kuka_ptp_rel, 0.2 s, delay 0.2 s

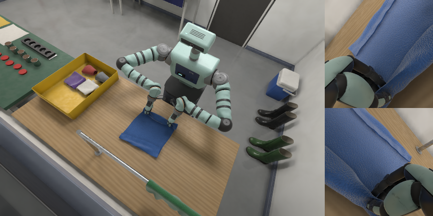R joints 87 55 -81 129 79 -101 129, 451 -101 845, -9 0 -100, 100 -1 -9, 4, tips 13 32 104, 18 49 104, 4 49 104. L joints 81 50 -74 130 82 -111 132, 439 79 845, -9 0 -100, -100 1 9, 5, tips 14 -33 103, 18 -50 105, 3 -50 104. Torso joints 177. Base. Camera 928 199 1832, -49 -20 -85, -53 84 10

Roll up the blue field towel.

R: PTP_REL {A1 1.11, A2 -0.38, A3 0.60, A4 -4.11, A5 8.24, A6 1.05, A7 -5.10}
R: GRIP(0.0)
R: SET_thumb({thumb_x 0.0, thumb_y -1.1, thumb_z 0.0})
L: PTP_REL {A1 0.76, A2 -0.06, A3 1.17, A4 -4.24, A5 7.36, A6 1.99, A7 -5.00}
L: GRIP(0.0)
